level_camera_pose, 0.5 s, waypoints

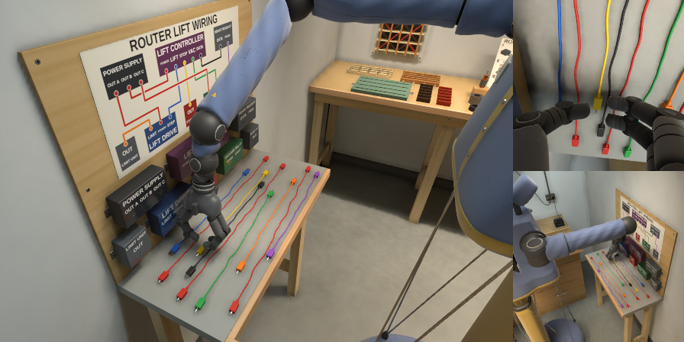R -165 733 664, -9 98 -19, 92 1 -39, 24, tips 0 -24 159, 15 22 160, -15 22 160. Base. Camera 768, 0 58 81, 100 0 0
R459683416491598481592501461024t500500500i500500500m500500500 B500500500

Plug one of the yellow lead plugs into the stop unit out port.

R458688417495598480598501478024t500500501i500500501m500500501
